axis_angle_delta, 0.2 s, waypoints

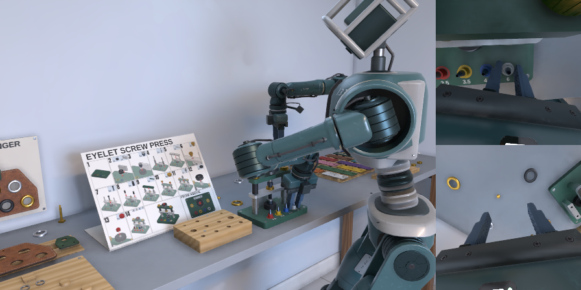R 351 -341 194, -1 -1 -100, -38 92 0, 67. L 263 -100 35, 21 -25 -94, -76 -65 0, 24. Base. Camera 134 1192 540, 28 -93 -22, -96 -29 -3

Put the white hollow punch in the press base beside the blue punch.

right position: 0.0 0.0 0.0
left position: 0.0 0.0 1.3; rotation: 0.44 0.80 -0.39 0.1; gripper: 2.5
base: 0.0 0.0 0.0
